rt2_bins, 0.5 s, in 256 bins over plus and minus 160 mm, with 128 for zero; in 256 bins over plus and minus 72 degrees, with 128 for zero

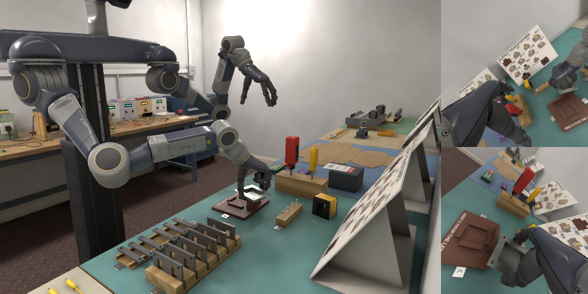R 489 200 107, 1 3 -100, 32 95 3, 74, tips 15 3 124, 24 92 125, 6 92 125, -10 43 56, -22 42 51. L 388 381 365, 0 0 -100, -100 0 0, 96, tips 15 12 123, 21 -106 124, 4 -106 125, -13 -107 122, -28 -104 102. Base. Camera 934 -541 479, -59 77 -25, 79 61 -2

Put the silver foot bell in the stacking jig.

0 63 175 111 127 128 157 98 128 128 128 128 128 128 128 128 128 128 128 128 128 128 128 128 128 128 128 128 128 0 128 128 128 128 128 128 128 128 128 128 128 128 128 128 128 128 128 128
